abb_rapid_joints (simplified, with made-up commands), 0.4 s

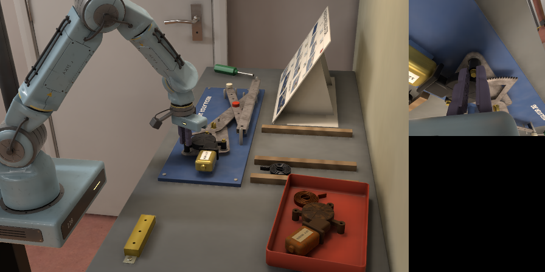R joints -11 33 31 117 -38 43 -13, 426 248 53, 0 0 -100, -88 47 0, 12. Torso joints 571. Base. Camera 768 -1007 727, -19 87 -46, 98 20 -4
MoveAbsJ [-10.8,32.6,30.6,117.3,-38.3,42.9,-13.2], v10, fine, tool0;
g_MoveTo 11.6;
Set_torso [571.0];
Set_base [0.0,0.0,0.0];

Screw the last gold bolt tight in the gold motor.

MoveAbsJ [-6.4,34.2,36.2,117.3,-43.9,44.9,-29.6], v60, fine, tool0;
g_MoveTo 0.0;
